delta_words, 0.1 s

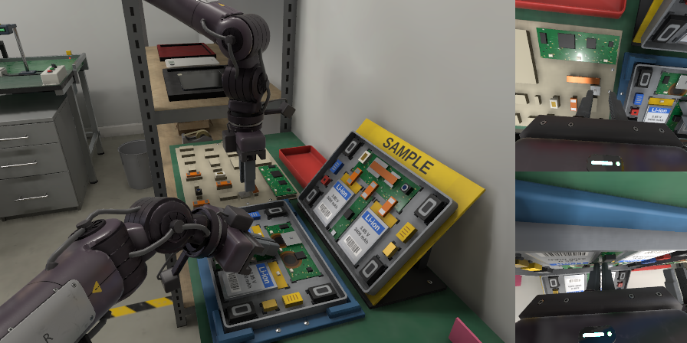R 17 383 448, 68 57 46, -55 -2 84, 3. L -23 363 632, 0 100 0, 28 0 -96, 29. Base. Camera 399, 0 47 88, 100 0 0

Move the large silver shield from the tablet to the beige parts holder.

R left 4 down 23 near 5 tipnear 3 tipleft 2 open 4 L right 18 up 7 near 31 tipaway 0 open 12 B500500500
